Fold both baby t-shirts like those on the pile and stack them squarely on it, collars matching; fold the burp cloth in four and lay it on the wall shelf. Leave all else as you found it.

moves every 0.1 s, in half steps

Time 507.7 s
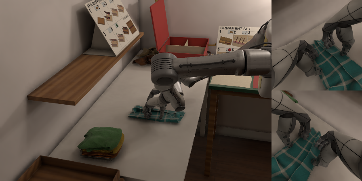C527 R521721620495599484401497511045t514520634i525582636m506582635r489582631e628677668 L517721599504598519592504460045t514480634i525419635m506418635r489418632e522618511

R503514496502504500500 L501514496e502514502
L502506498
R502504498 Lm500501500
hold
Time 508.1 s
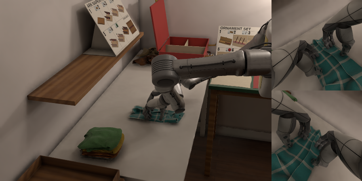C527 R522723620495599485401497512045t514521634i525582636m506582635r489582631e628679667 L517722599504598519592504460044t514479634i525419635m506419635r489418632e522619512

hold
Rt500502500i500496499m500497500r500497500 Lt501497500i500502500m500503500r500504500
Rt501504500i500494499m500495500r500495500 Lt501495500i500504500m500505500r500506500
Ri500495500r500495500 Lm500505500
Ri500496500m500495500r500495500 Lt501495500i500504500m500505500r500506500
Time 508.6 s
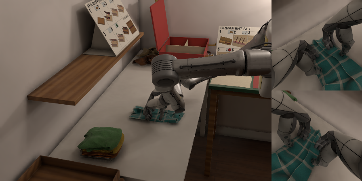C527 R522723620495599485401497512040t514522634i525577635m506578635r489578631e628679667 L517723599504598519592503460039t514477634i525422635m506422635r489423632e522619512

Rt501504500i500496500m500495500r500495500 Lt501496500i500504500m500505500r500506500
Ri500496500r500495500 Lt501496500m500505500r500506500
Rt501504500i500496500m500495500r500495500 Lt501496500i500504500m500505500r500506500
Rt501504500i500496500m500496500r500495500 Lt501495500i500504500m500505500r500506500
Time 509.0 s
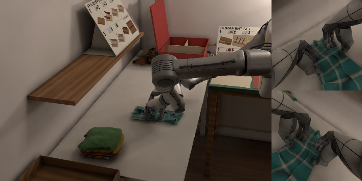C527 R522723620495599485401497512032t514524634i525572635m506573635r489571631e628679666 L517723599504598519592504460030t515473634i525427635m506429635r489431632e522620512

Rt501504500i500496500m500496500r500495500 Lt501495500m500505500r500506500
Rt501504500i500496500m500496500r500495500 Lt501495500i500504500m500505500r500506500
Rt501505500i500496500m500496500r500495500 Lt501495500i500504500m500505500r500506500
Rt501505500i500495500m500496500r500495500 Lt501495500i500504500m500505500r500506499
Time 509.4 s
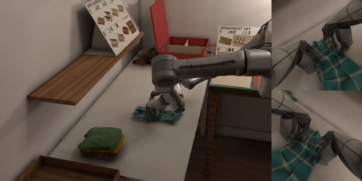C527 R522723620495599485401497512025t515527634i525568635m506568635r489565632e628679666 L517723599504598519592504460019t515468634i525432635m507435635r489438632e522620512

Rt501506500i500495500m500495500r500495500 Lt501495500i500504500m500505500r500506499
Rt501506500i500495500r500494500 Lt501495500i500504500m500505500r500506500
Rt501506500i500494500m500495500r500494500 Lt501494500i500504500m500505500r500505500
Rt501506500i500494500m500495500r500494500 Lt501494500i500504500m500505500r500505500
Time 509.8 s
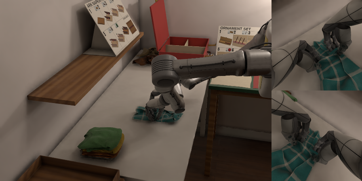C527 R522722620495599485401496512016t515531635i525562636m506564635r489558632e628679666 L516722599504598519592504460009t516463635i525437635m507440636r489445632e522620512

Rt501507500i500494500m500495500r500494499 Lt501494500i500504500m500506500
Rt500502500i500493500m500495500r500495499 Lt501493499i500504500m500500499
Ri499493499m500495500 Lt501492499i500505500
Ri499493498m500495500 Lt501496499i500505500
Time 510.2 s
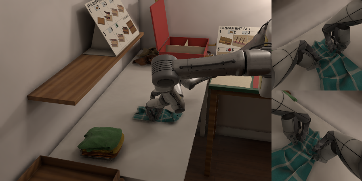C527 R521722620494599485401496512006t516534635i526557636m506557635r489552631e628679666 L517722599504598519592504460003t517460635i525441636m507440635r489449631e522620512

Ri499494498m500495500 Li500506500
Rm500495500 Li500507499
Rt502517495i498492497m500497498 Lt501489497i499506498m499502499r500499500
Rt504533488i495484493m499493496 Lt503473490i496513494m499506497
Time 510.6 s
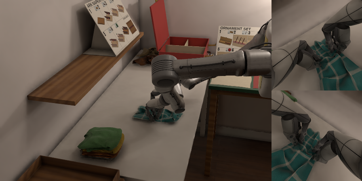C527 R521722620494599485401496512003t516534635i526553635m507554636r489552631e628679666 L517722599504598519592504460002t517460635i526445636m507440635r489448632e522620512

Rt506545478i493477488m499489493 Lt506459480i494520489m499511495
Rt506543478 Lt506455475i494523487m499513494
Rt506542478m498487493 Lt506455476r500501500
Rt506542478i492477487m496486493 Lt506457476
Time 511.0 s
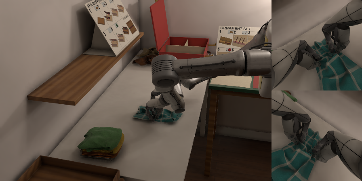C527 R522722620494599485401496512000t517539634i526553635m509555635r489552631e628679666 L517722600504598519592504460000t517457635i526442636m506440635r489447632e522620512

Rt506541478 Lt506457476i493526487
Rt506541478 Lt506458476
Rt506541478 Lt506458476
Rt506541478 Lt506458476
Rt506541478 Lt506458476
R502504500t506541478 L501502496t506458476
R502496500t505541478 L501496496t506458476
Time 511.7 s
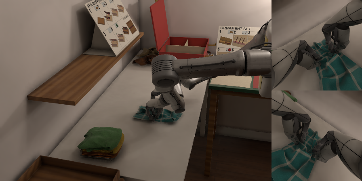C527 R522722620494599485401496512000t517539634i526553635m509554635r489552631e628679666 L517722600504598519592504460000t517457635i526442637m506440635r489447632e522620512

R500486502t505541478 L501486496t506458477
R500472502t506541479 L501470496t506458477
R502458500t506541479 L501458496t506458477
R504454499t506541479 L502454498t506458477e498460502
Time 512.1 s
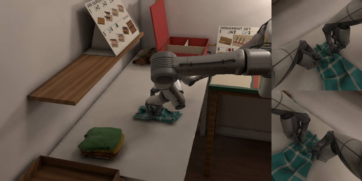C527 R521716620494599485401496513000t517540634i526553635m509555636r489552631e627677668 L517716599504598519592504460000t517456635i526441637m506440635r489448632e522616510

R502454498t506541478 L502454498t506458477
R502454500t506541478 L502454500t506458477
R502454500t506541478 L500456498t506458476
R502456500t506541478 L502456498t506458476e500462498
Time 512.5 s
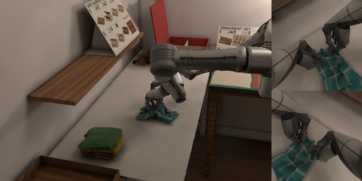C527 R522707620494599485401496513000t517540634i526553635m509555636r489552631e625674670 L517707599504598519592504460000t517456635i526441637m506440635r489448632e522608509

R502456500500500500500t506541478 L500454498t506458476e501460496
R502454500t506541478 L500454498t506458476e502462498
R502454498t506541478 L500454498500502502500t506458476e503464496
R502456498500500502500t506541478 L502456498t506458476e503468494
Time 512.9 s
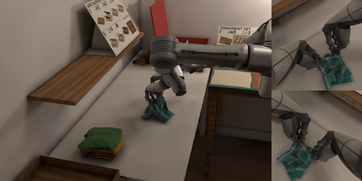C527 R522698620494599485401496513000t517540634i526553635m509555636r489552631e623670672 L516698599503598519591505460000t517456635i526441637m506440635r489448632e522600508

R502456500t506541478 L500456498t506458476e503466492
R502456500t506541478 L500456498t506458476e505464497
R502454500t506541478 L500454498502502502500t506458476e505464495
R504454501500500502500t506541478 L502454498t506458476
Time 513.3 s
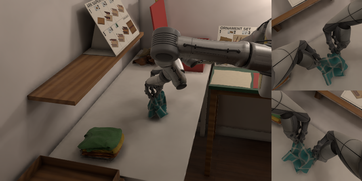C527 R522689620493599484401495513000t517540634i526553635m509555636r489552631e621666674 L516689599503598520591506459000t517456635i526441637m506440635r489448632e523592507

R504454499t506541478 L500456498t506458476
R504456499500500502500t506541478m496485492 L500456498500502502500t506458476
R502458500t506541478 L500458498t506458476
R502464500500500502500t506541478 L500462498500502502500t506458476
